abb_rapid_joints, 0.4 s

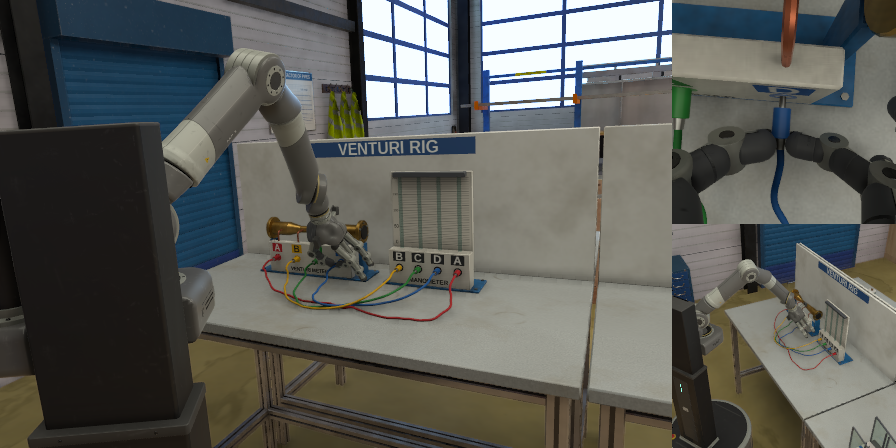R joints 49 43 21 100 142 -19 -54, 639 -366 57, 39 -21 -90, -49 -87 0, 6, tips 0 -18 159, 30 94 176, 0 11 161, -30 93 176. Torso joints 786. Base. Camera -824 -316 479, 98 -4 -20, -5 -100 -6
MoveAbsJ [49.3,43.5,21.4,99.6,142.5,-19.1,-54.1], vmax, fine, tool0;
g_MoveTo 6.4;
Set_thumb [0.0,-18.5,158.7];
Set_index [30.3,94.0,176.1];
Set_middle [0.0,11.3,161.4];
Set_ring [-30.3,93.4,176.4];
Set_torso [786.4];
Set_base [0.0,0.0,0.0];

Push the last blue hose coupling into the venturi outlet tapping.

MoveAbsJ [49.5,44.1,21.7,98.7,142.7,-19.7,-54.3], vmax, fine, tool0;
g_MoveTo 0.0;
Set_thumb [0.0,-3.4,149.0];
Set_index [30.3,94.1,176.0];
Set_middle [0.0,-11.2,146.3];
Set_ring [-30.3,93.5,176.4];
Set_base [0.1,0.0,0.0];
